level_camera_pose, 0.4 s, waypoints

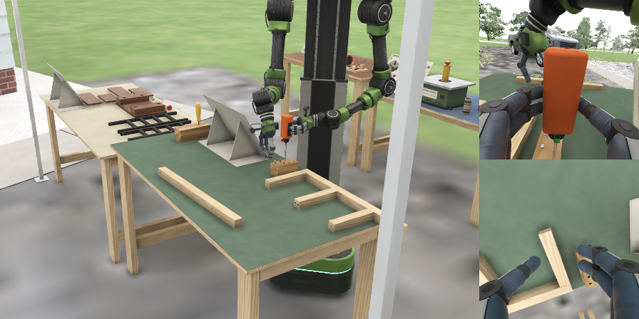R 126 845 2153, 1 99 14, -32 -13 94, 50, tips 0 -34 146, 12 33 147, -12 33 147. L 227 799 2322, -79 8 -61, -61 0 79, 35, tips 0 28 145, 12 -25 146, -12 -25 145. Base. Camera 1815, 0 38 92, 100 0 0
R531711788501599514468487594050t500500500i500500500m500500500 L557700831421508439439500579035t500500500i500500500m500500500 B500500500

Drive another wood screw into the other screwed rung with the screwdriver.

R531711788501599514468487594049 L557698830421509439439500579020t500464484i500528489m500530486
